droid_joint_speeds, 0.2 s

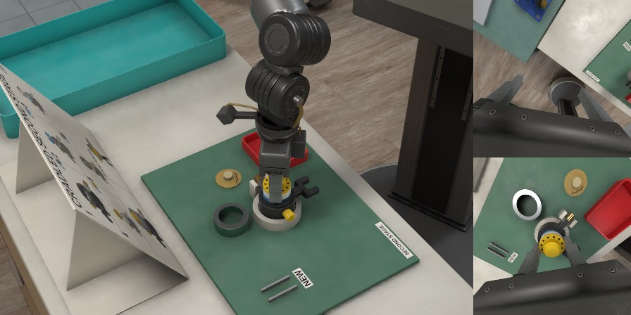R joints 113 1 -121 80 -63 28 -130, 574 -57 84, 0 0 -100, -87 -49 0, 46. L joints 138 33 -133 94 -75 37 141, 532 343 239, 0 0 -100, 0 -100 0, 110. Torso joints 623. Camera 1307 438 1024, -56 -44 -70, -59 80 -3

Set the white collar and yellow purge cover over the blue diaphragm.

[-0.03, -0.01, -0.01, 0.00, 0.01, -0.02, 0.01, 0.67, 0.00, 0.00, 0.00, 0.00, 0.00, 0.00, 0.00, 0.00, 0.000]
